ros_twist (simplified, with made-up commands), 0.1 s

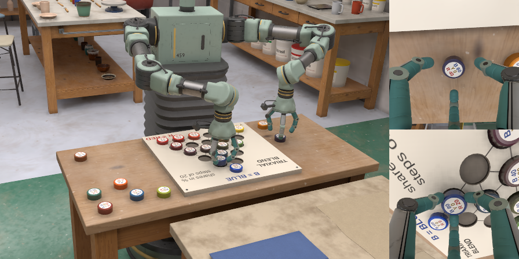R 574 -9 42, 0 0 -100, -65 76 0, 40, tips 0 -27 146, 24 14 146, -25 14 146. L 406 302 41, 0 0 -100, -81 -58 0, 78, tips 0 47 147, 41 -23 146, -41 -24 147. Base. Camera 2012 -536 853, -87 26 -42, 27 96 4

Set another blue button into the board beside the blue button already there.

right_twist: {linear: {x: 0.001, y: -0.002, z: -0.026}, angular: {x: 0.00, y: 0.00, z: 0.00}}
right_gripper: {position: 0.025}
right_thumb: {thumb_x: 0.000, thumb_y: 0.000, thumb_z: 0.000}
right_index: {index_x: 0.000, index_y: 0.000, index_z: 0.000}
right_middle: {middle_x: 0.000, middle_y: 0.000, middle_z: 0.000}
left_twist: {linear: {x: 0.000, y: 0.000, z: 0.000}, angular: {x: 0.00, y: 0.00, z: 0.00}}
left_gripper: {position: 0.078}
left_thumb: {thumb_x: 0.000, thumb_y: 0.000, thumb_z: 0.000}
left_index: {index_x: 0.000, index_y: 0.000, index_z: 0.000}
left_middle: {middle_x: 0.000, middle_y: 0.000, middle_z: 0.000}
cmd_vel: {linear: {x: 0.000, y: 0.000}, angular: {z: 0.00}}
